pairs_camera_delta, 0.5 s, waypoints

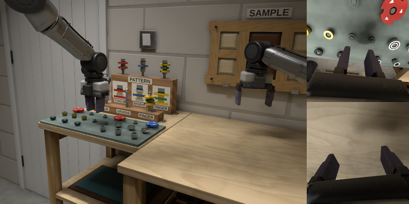R 352 -2 880, -3 97 24, 100 5 -7, 94. L -220 23 944, -3 97 24, 88 14 -45, 35. Base. Camera 325, 3 -97 -24

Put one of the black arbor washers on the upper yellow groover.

R: position x=+0 y=+0 z=+0 rotation rx=+0.0 ry=+0.0 rz=+0.0 | L: position x=-63 y=+31 z=-15 rotation rx=+0.2 ry=+0.1 rz=+0.4 | base forward=+0 left=+0 turn_left=+0.0
